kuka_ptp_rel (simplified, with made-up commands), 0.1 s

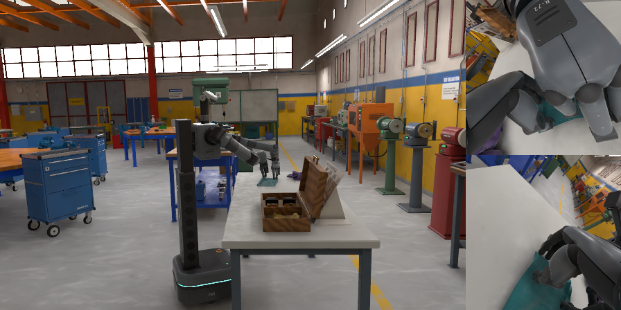R joints 52 12 -69 77 39 -48 11, 566 166 820, 12 -4 -99, 46 89 2, 34, tips 17 22 123, 26 72 125, 6 72 125, -13 40 67. L joints 65 28 -62 42 111 -75 -90, 639 115 818, 0 -1 -100, 26 97 -1, 38, tips 17 -19 123, 26 -74 125, 6 -74 125, -13 -40 67. Torso joints 671. Base. Camera -480 -2454 1429, 28 95 -15, 96 -29 -3

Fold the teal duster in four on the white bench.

R: PTP_REL {A1 -0.02, A2 -0.03, A3 -0.02, A4 -0.11, A5 0.01, A6 0.08, A7 -0.04}
L: PTP_REL {A1 0.03, A2 -0.25, A3 0.04, A4 -0.44, A5 -0.04, A6 -0.05, A7 -0.20}
L: GRIP(38.1)
